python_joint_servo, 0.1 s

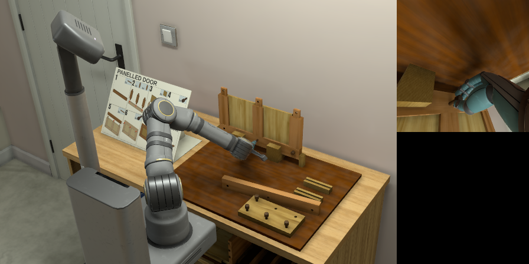R joints -47 58 -61 115 -46 -64 -73, 599 38 68, 99 7 -8, -11 60 -79, 6, tips 12 29 104, 21 47 105, 6 48 105. Torso joints 574. Base. Camera -887 -927 1269, 65 53 -54, 60 -80 -6
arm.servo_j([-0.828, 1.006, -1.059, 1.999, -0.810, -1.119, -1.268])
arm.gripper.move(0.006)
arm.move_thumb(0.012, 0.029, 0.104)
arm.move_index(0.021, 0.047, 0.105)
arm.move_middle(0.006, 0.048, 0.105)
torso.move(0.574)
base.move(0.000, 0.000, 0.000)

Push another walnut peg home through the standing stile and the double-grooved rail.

arm.servo_j([-0.926, 1.028, -1.120, 1.994, -0.845, -0.969, -1.299])
arm.gripper.move(0.000)
arm.move_thumb(0.014, 0.046, 0.098)
arm.move_index(0.018, 0.039, 0.102)
arm.move_middle(0.005, 0.039, 0.101)
